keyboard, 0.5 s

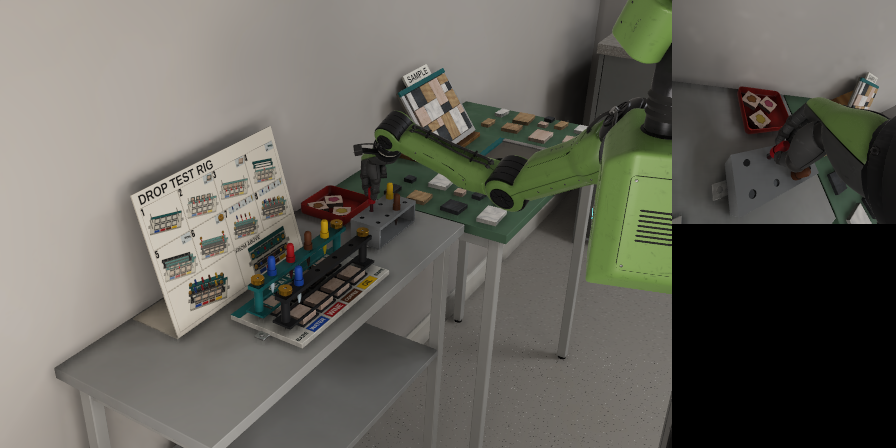R 83 877 1795, 0 100 0, -25 0 97, 7, tips 15 34 124, 24 58 125, 6 55 125, -10 42 57. Base. Camera 972, 0 47 88, 100 0 0

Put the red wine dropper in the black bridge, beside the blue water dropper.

> a22 r54 s56 q6 x7
